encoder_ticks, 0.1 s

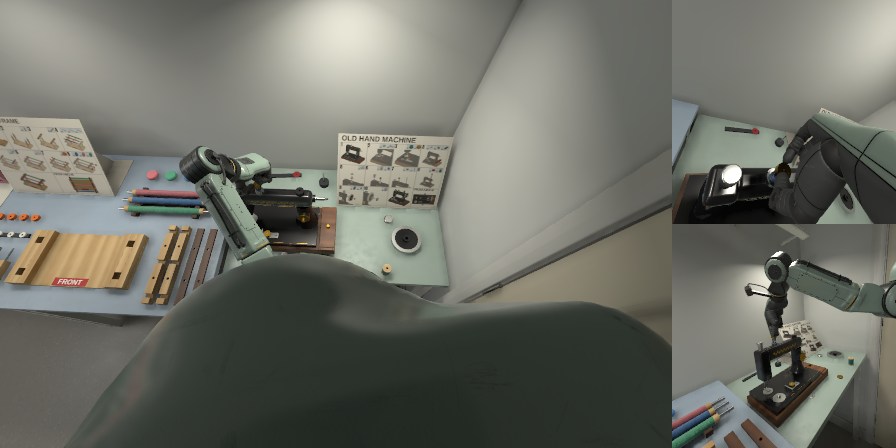R joints -13 22 96 -35 -101 57, 662 27 272, 0 0 -100, 56 -83 0, 9, tips 23 36 129, 24 74 131, 8 54 76, -14 51 68. Torso joints 821. Base. Camera 89 -23 982, 43 -17 -88, -36 -93 0
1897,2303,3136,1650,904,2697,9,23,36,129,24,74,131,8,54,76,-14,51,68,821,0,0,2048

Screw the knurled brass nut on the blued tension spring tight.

1880,2366,3032,1596,801,2902,0,23,43,126,25,66,127,8,54,75,-14,51,68,821,0,0,2048
